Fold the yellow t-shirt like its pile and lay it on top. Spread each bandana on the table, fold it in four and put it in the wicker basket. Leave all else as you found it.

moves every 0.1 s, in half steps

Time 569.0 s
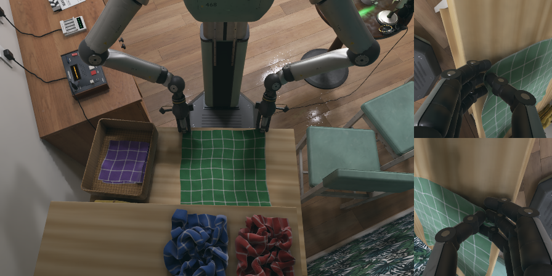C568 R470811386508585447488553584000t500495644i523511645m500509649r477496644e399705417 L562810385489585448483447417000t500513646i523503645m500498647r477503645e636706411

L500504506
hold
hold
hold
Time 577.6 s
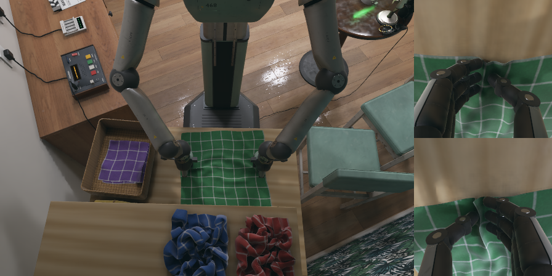C568 R473814342500600502504498600007t500485645i523509646m500509647r477510647e429706389 L556812338500600502496502400007t500516645i523491647m500491647r477490647e603705383

Rt500504500i500495500m500495500r500495500 Lt500495500i500506500m500505500r500506500
Rt500504500i500495500m500495500r500495500 Lt500495500i500506500m500505500r500506500
Rt500504500i500495500m500495500r500495500 Lt500495500i500506500m500506500r500506500
Rt500505500i500495500m500494500r500495500 Lt500497500
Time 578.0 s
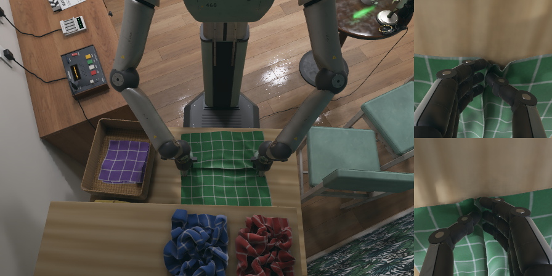C568 R473814342500600502504498600001t500487645i523503647m500505647r477504647e429706389 L556812338500600502496502400001t500513645i523497647m500494647r477496647e603705383

Rt500505500m500499500r500496500 Lt500494498i500503499m500504498r500503499
Rt500505498i500498499m500496498r500498499 Lt500489496i500505498m500507497r500505498
Rt500510496i500496498m500493497r500496498 Lt500486494i500506497m500509496r500506497
Rt500513494i500494497m500490496r500494497
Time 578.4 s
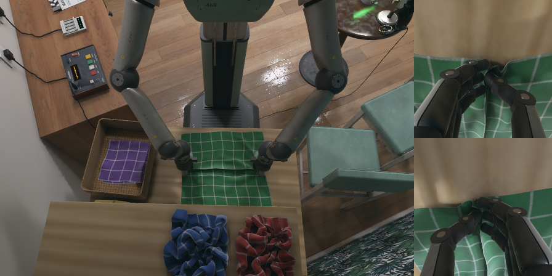C568 R473814342500600502504498600000t500488646i523501647m500506648r477501646e429706389 L556812338500600502496502400000t500512645i523500646m500495647r477500646e603705383

Rr500495498
Lr500502499
hold
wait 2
R500498504 L502498502
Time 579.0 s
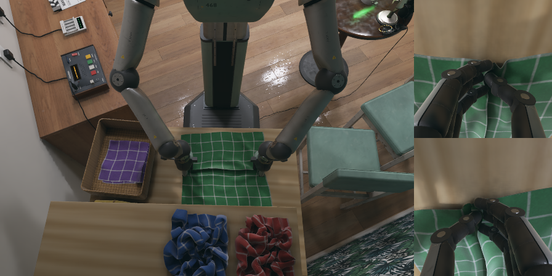C568 R473814342500600502504498600000t500489645i523497645m500506647r477497645e429706389 L556812338500600502496502400000t500512645i523504644m500494647r477503645e603705383

R500494504 L502492502
R498486502 L502484502
R498480502 L500478502498500500500
R500476504498500500500 L500474504
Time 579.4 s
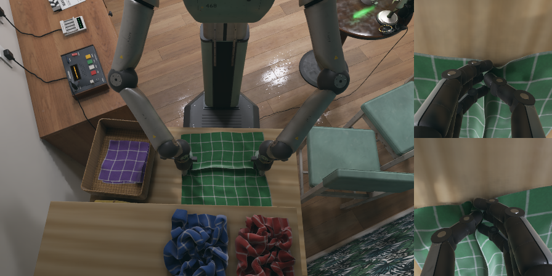C568 R473812342500600502504498600000t500490645i523496644m500506648r477497645e428705389 L556810338500600502496502400000t500511645i523505644m500494648r477504644e605704383

R500474504 L500470504
R500472502 L500466502498500500500
R502468502 L500464500
R500464504498500500500 L500458500498500500500
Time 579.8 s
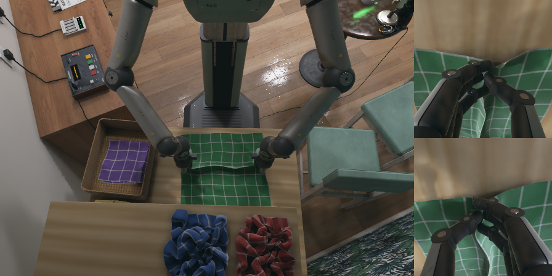C568 R473806342500600501504499600000t500490645i523496644m500506648r477496645e425704389 L556802339500600500495500400000t500510645i523505644m500493648r477504644e608701382

R500460504 L500452502
R500458502498502500500 L500448502498502500500
R500454502 L502444500e514462482
R500452504498500500500e486476490 L502444498498500500500e514446472
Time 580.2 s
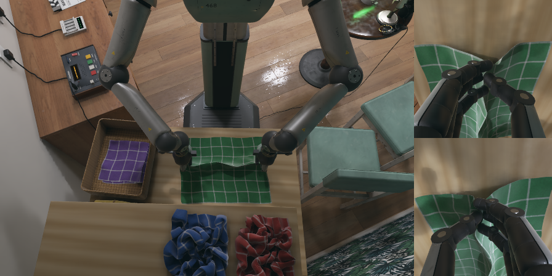C568 R473798342500600499505501600000t500490645i523496644m500506648r477496644e421701389 L556793338500600499495499400000t500510645i523505644m500493648r477504644e612696381

R500450502498500500500e486466484 L500442498498500500500e512442472
R500452502498502500500e488462480 L500444498498502500500e510448478
R500452504e488460482 L500448496e508452480
R500454506e490460482 L500454496498506500500e506456484
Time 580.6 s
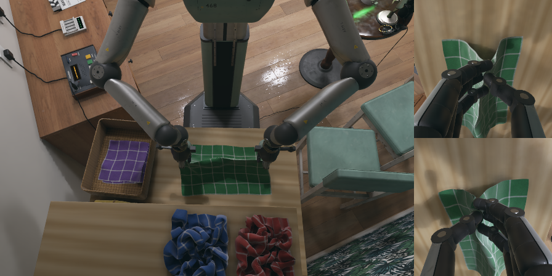C568 R473786342500600497506503600000t500490645i523496644m500506648r477496644e417693386 L556779337500600497494497400000t500510645i523505644m500493648r477504644e615684376

R498454504498502500500e490458482 L496456490494512502500e504454484
R498456504496506500500e488460486 L490458482492516502500e498456484
R496454506494508500500e486460490 L484458476492516502500e492464484
R488454510492510502500e480458494 L478460470492516502500
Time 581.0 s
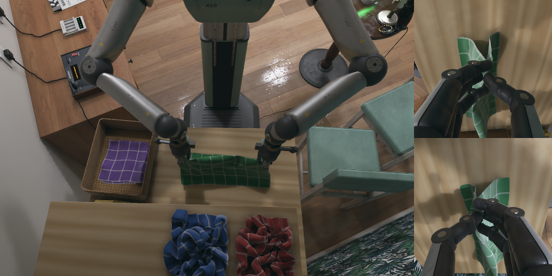C568 R473776343500600494509506599000t500490645i523495644m500506648r477496644e413684383 L554770333498600491483491402000t500510645i523505644m500493648r477504644e616675373

R484452512490512502500e476458498 L475462464492518500500
R480454514490514502500e476458500 L471468460492518500500
R478460514492514500500e480460502 L471474460492518502500
R480472512492514500500e482468504 L471484462492518502500
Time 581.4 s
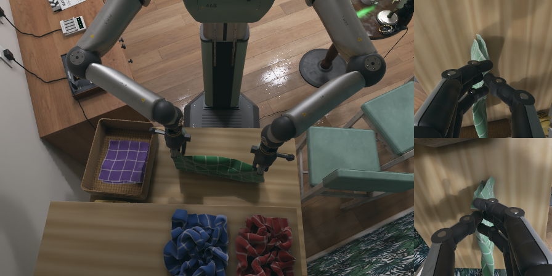C568 R469767345497599487519513597000t500490645i523495644m500506648r477496644e407674384 L548763324495599486470486406000t500510645i523505644m500493648r477504644e612671370

R482480510492514502500e484476504 L473490462492518502500
R486490508492514502500e492486502 L473498464494518502500
R486496506494514502500e496488500 L473498464494518504500
R488498504496516502500e502490496 L471498464496518504500
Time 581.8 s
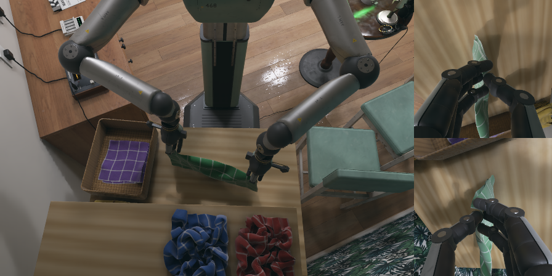C568 R465764346495598482528519594000t500490645i523495644m500506648r477496644e405670385 L542762317492598483459481411000t500509644i523505644m500493648r477504644e606670367

R490498504496516502500e504488494 L471498462496518504500
R490500504496516502500e504490494 L469498464494518504500
R488498504494516502500e506488494 L469498464494520504500
R490498504494516504500e506490492 L467498463494520502500
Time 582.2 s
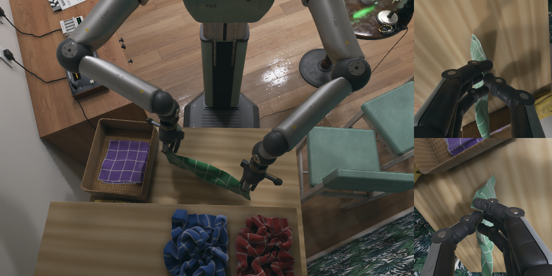C568 R462764346490597479540523588000t500490645i523495644m500506648r477496644e405667384 L535762307486597481446477419000t500509644i523505644m500493648r477504644e599669365

R490498504494514504500e506490492 L467496463494518502500
R492500504496514502500e506490492 L467498465496516504500
R492498502496514502500e506490492 L469498468496516504500
R494498502496512502500e508490492 L474498470496514502500
